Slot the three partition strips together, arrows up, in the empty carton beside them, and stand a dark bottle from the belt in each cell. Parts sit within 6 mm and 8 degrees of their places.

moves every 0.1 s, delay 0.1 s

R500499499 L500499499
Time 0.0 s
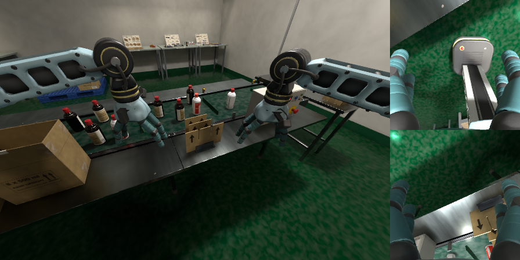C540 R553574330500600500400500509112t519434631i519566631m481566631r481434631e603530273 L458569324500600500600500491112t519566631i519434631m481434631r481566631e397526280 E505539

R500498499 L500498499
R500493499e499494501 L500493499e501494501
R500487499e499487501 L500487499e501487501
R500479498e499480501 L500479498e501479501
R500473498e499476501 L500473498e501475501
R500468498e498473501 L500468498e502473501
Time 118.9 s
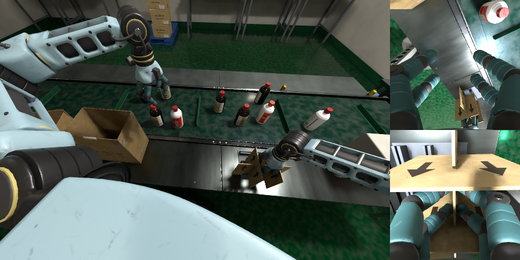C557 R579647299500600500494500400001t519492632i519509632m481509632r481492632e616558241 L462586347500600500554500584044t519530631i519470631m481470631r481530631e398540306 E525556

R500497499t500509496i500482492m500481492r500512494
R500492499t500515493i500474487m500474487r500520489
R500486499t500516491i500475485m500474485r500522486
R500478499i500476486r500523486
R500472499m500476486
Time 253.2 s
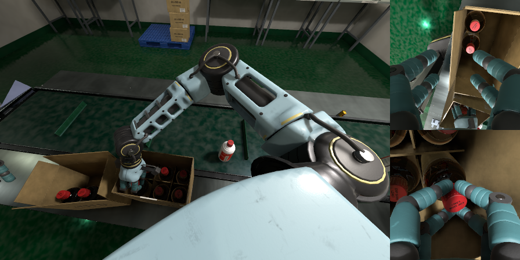C557 R444634275481593470489467406001t520490629i519507630m481507629r481495630e516551325 L375587263507599484483517597044t518530631i519470631m481470631r481530631e381534195 E470556

R502517500500500500500
R502509500
R502503499
hold
hold
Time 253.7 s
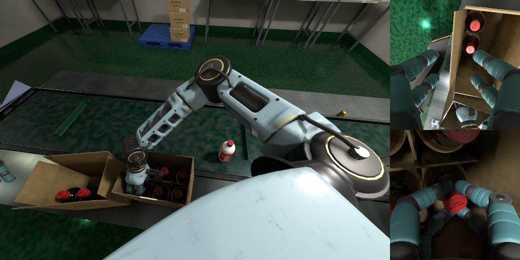C557 R444641275482593470489467406000t520490629i519507630m481507629r481496630e515554324 L375587263507599485483517597044t518530631i519470631m481470631r481530631e381534195 E470556

R501501500t499504498i500491495m500491495r500509495
Rt499497501i500500499m500500499r500499499
Rt499490502i500511501m500511501r500487501
Rt499488502i500514501m500514502r500482502
R502500500t499488502i500515501r500481502
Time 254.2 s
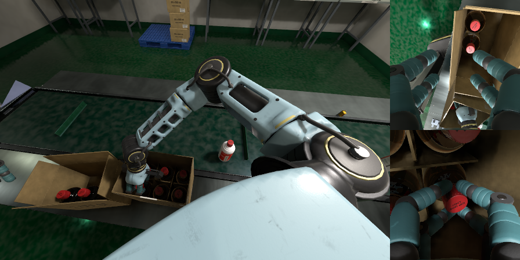C557 R444641276481593470489467406009t519487630i519512630m481512630r481493629e514554324 L375587263507599485483517597044t518530631i519470631m481470631r481530631e381534195 E470556

Rt499489502i500508501r500482502
Rt499493501i500503500r500487501
Rt500499500r500497500
Rt500502500r500502500
Rr500504500
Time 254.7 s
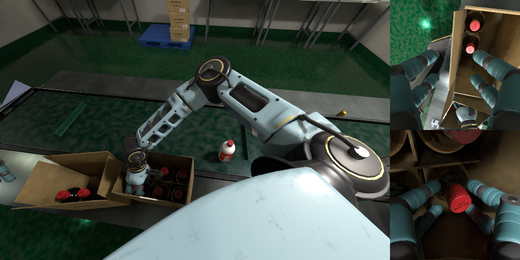C557 R444641275481593469489467406031t518475631i519522631m481522631r481474631e515554324 L375587263507598484483517597044t518530631i519470631m481470631r481530631e381534195 E470556

Rt500502500
R501499500
R501499501
R502499502
R502497502
